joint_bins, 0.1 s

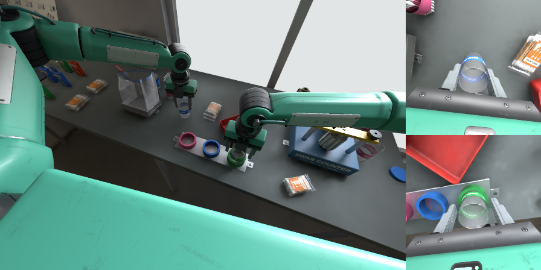R joints 88 26 -96 123 -95 86 -75, 418 -38 64, 1 0 -100, -14 -99 0, 68. L joints 104 40 -117 101 98 -71 56, 592 216 58, -1 0 -100, 0 -100 0, 49. Torso joints 578. Base. Camera 126 18 539, 56 14 -81, 24 -97 0

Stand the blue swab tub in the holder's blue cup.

128 128 128 128 128 128 128 158 129 128 129 129 129 126 128 108 128 128 128 128
